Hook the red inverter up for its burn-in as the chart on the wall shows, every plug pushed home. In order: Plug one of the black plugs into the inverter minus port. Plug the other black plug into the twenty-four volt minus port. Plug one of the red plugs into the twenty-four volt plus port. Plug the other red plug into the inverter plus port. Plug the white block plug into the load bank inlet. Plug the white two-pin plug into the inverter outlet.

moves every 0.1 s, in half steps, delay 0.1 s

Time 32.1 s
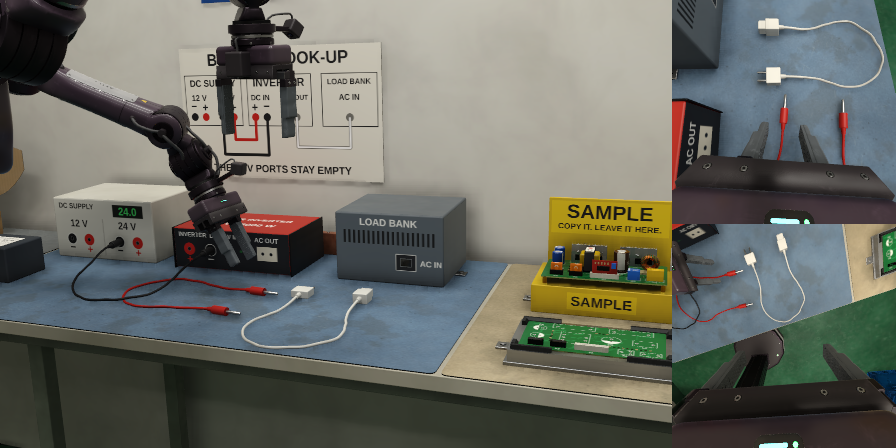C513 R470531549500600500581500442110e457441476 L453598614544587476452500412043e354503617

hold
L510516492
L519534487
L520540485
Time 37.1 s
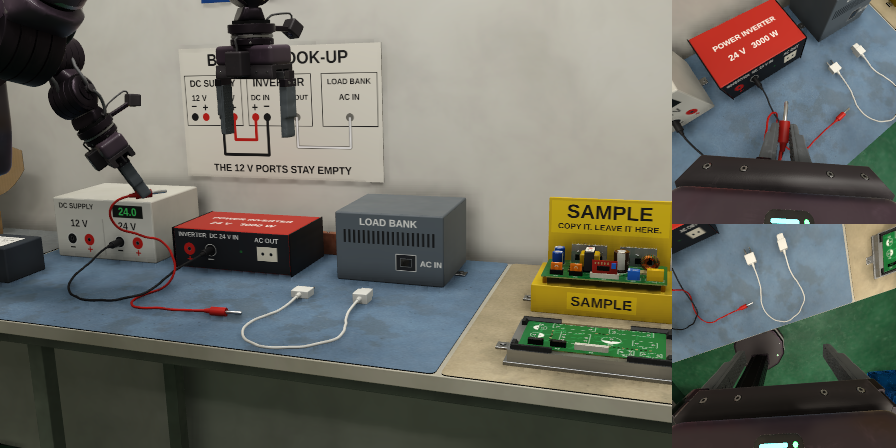C513 R470531549500600500581500442110e457441476 L405566619544586525550499414014e308487630

L440556572500462500500e465520498
L446560574500464500500
L447562575500464500500
L450560575500464500500
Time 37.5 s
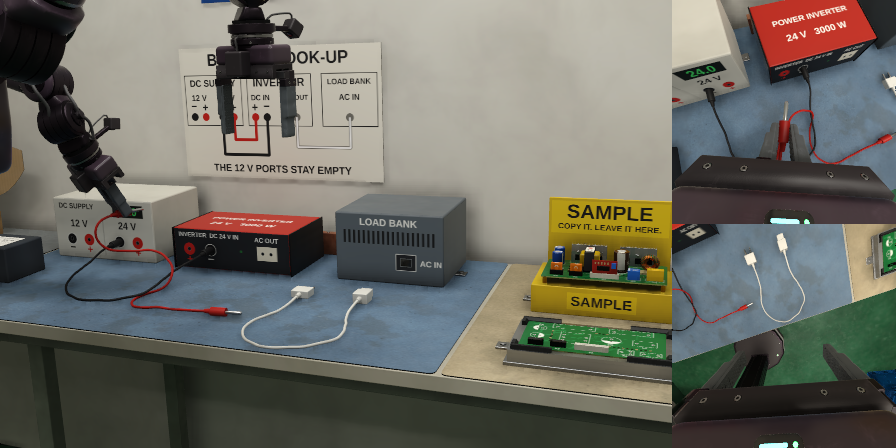C513 R470531549500600500581500442110e457441476 L391579635534587536573499432014e299492629

L455556571500466500500
L461554563502470501500
L471546548502476501500
L482538536500484500500
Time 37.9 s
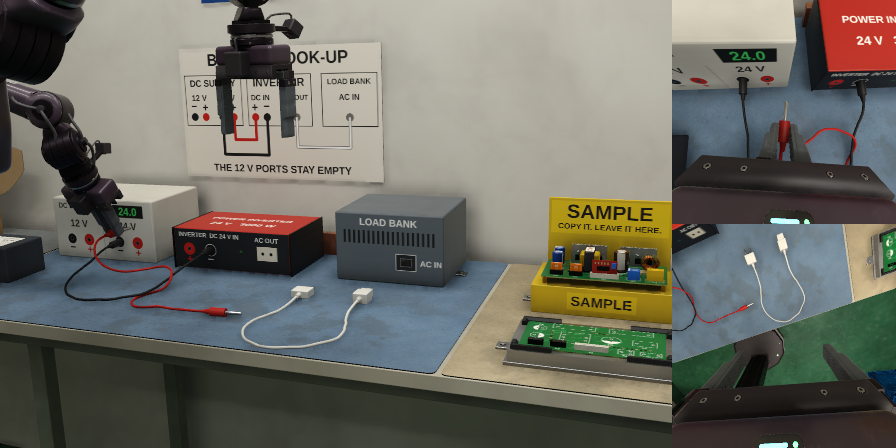C513 R470531549500600500581500442110e457441476 L382592651524587544588499453014e297498628

L492538529501488498500
L500538524501492498500
L503528517500496500500
L503514507500498500500e520504502
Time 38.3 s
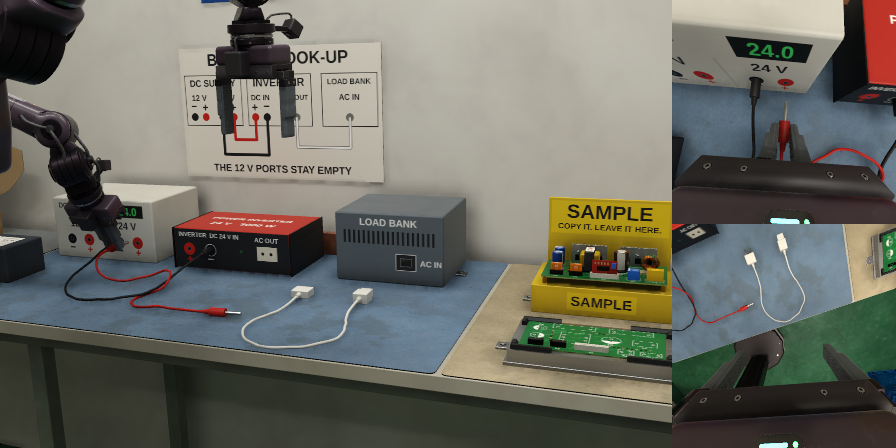C513 R470531549500600500581500442110e457441476 L379602659519587546593499463014e300502628

L500506500
hold
hold
hold
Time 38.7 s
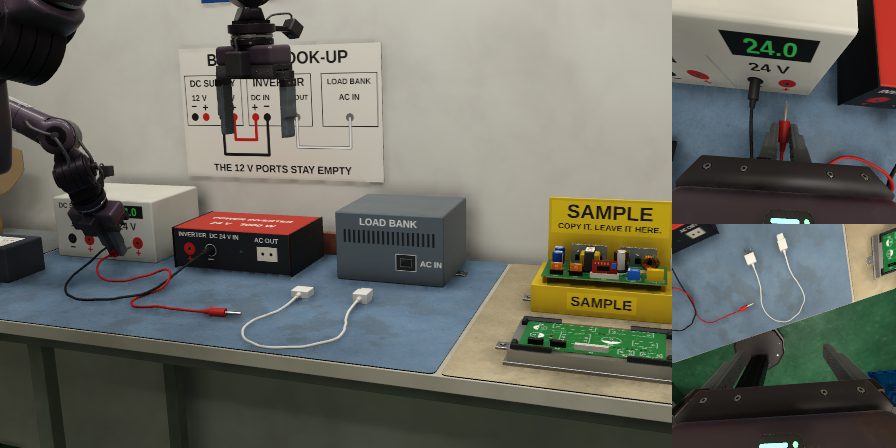C513 R470531549500600500581500442110e457441476 L380604660519587546593499464014e302502629

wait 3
L501498498
L504498498
hold
hold
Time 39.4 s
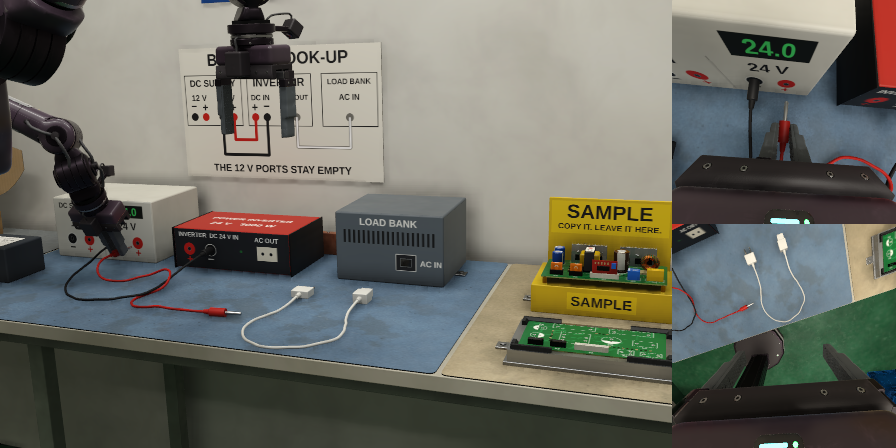C513 R470531549500600500581500442110e457441476 L380604660519587546593499464014e302502629

hold
L501498513
L505496528
L510496531499500502500
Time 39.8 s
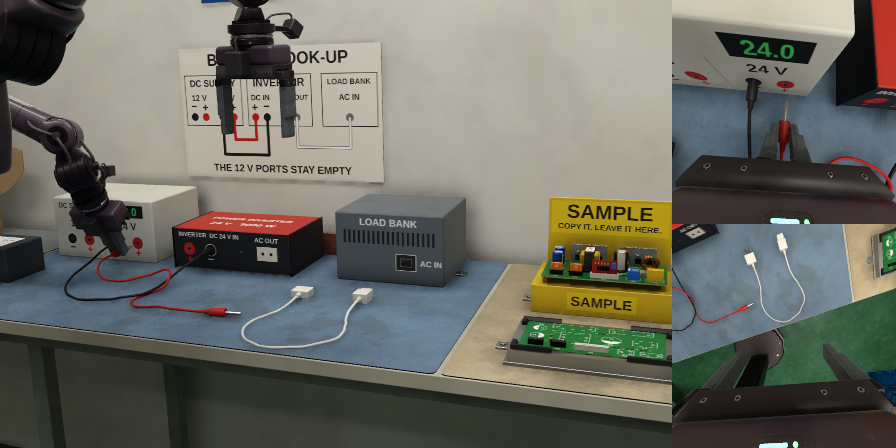C513 R470531549500600500581500442110e457441476 L381604661519587546593499463014e303502629

L509496529
L507496525
L508498523
L510498524
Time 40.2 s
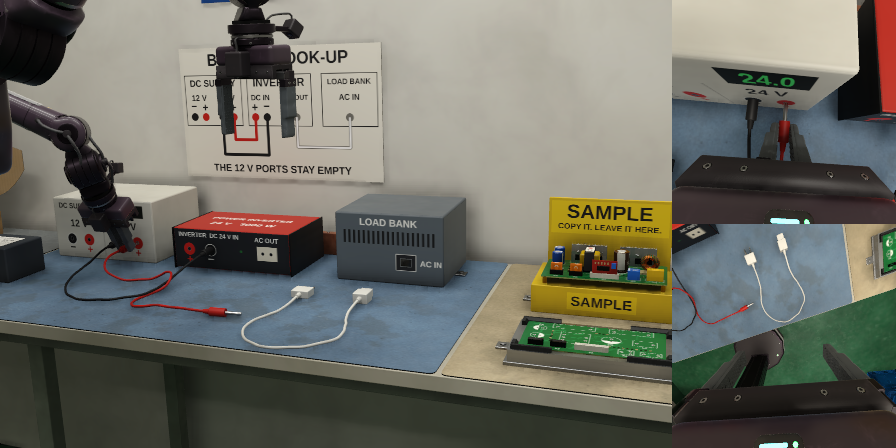C513 R470531549500600500581500442110e457441476 L383604668518587545593500464014e306503629

L509498526
L512498528
L513498531
L513498531
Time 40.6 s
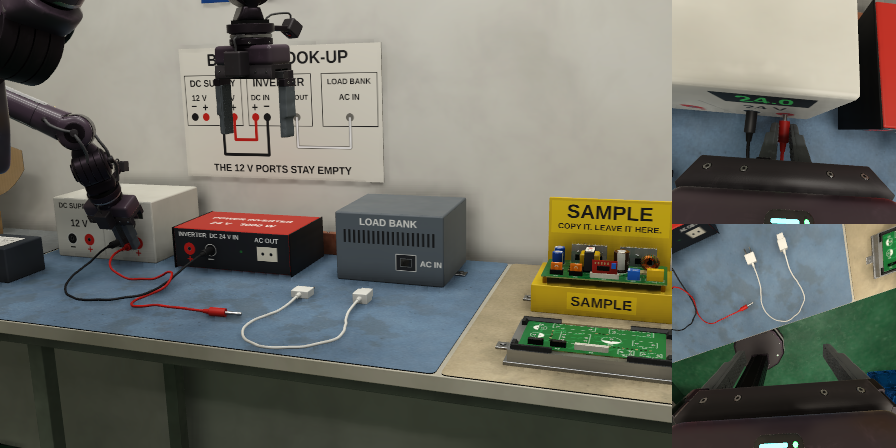C513 R469531549500600500581500442110e457441476 L384604672517588545593500463014e309503629

L508498523
L508498520
hold
L508498520507498497500
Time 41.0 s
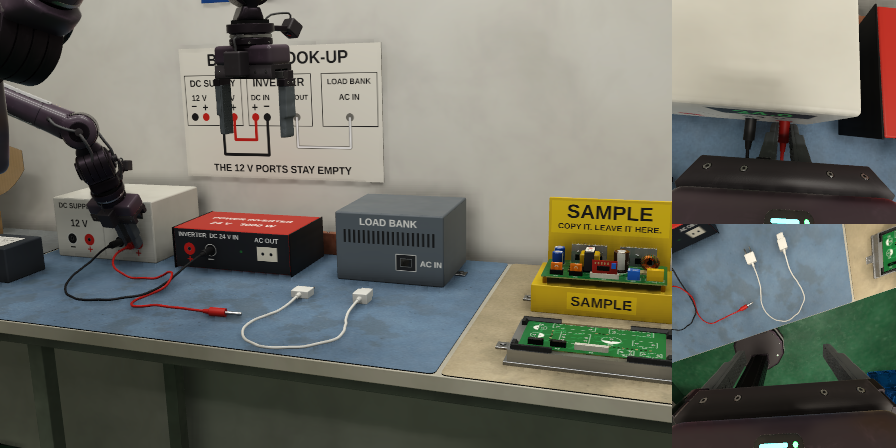C513 R469531548500600500581500442110e457441477 L385604673517588544593500463014e310503629

hold
hold
hold
L503498507
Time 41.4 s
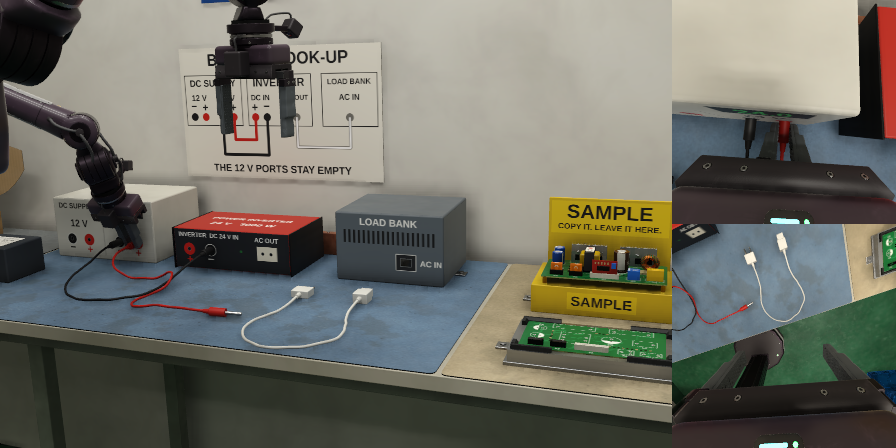C513 R470531549500600500581500442110e457441477 L385604673516588544593501463014e311503629

L499498494
L499498492
L499498492
hold
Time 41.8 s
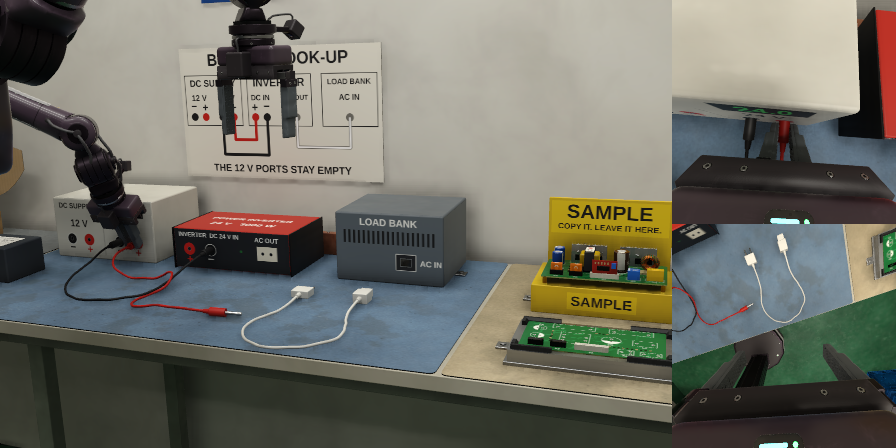C513 R470532550500600500581500442110e457441477 L385604673517587546593501464014e309503629

hold
L499498492498500499520
hold
hold
